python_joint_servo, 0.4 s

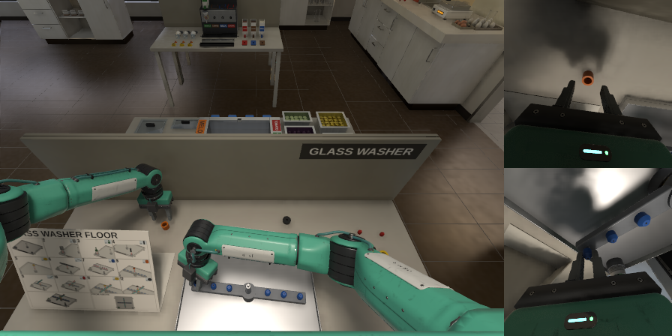R joints 40 -1 -85 81 -122 79 -70, 343 176 97, -29 18 -94, -52 -85 0, 16. L joints 62 40 -100 66 86 -65 28, 592 353 68, -18 0 -98, 0 -100 0, 50. Torso joints 917. Base. Head 0 48. Camera 135 3 866, 67 0 -75, 0 -100 0
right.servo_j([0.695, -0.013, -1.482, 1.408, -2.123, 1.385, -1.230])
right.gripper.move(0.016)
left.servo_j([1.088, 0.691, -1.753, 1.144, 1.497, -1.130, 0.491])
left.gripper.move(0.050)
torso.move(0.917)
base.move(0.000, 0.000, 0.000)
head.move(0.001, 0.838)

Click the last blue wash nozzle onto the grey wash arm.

right.gripper.move(0.000)
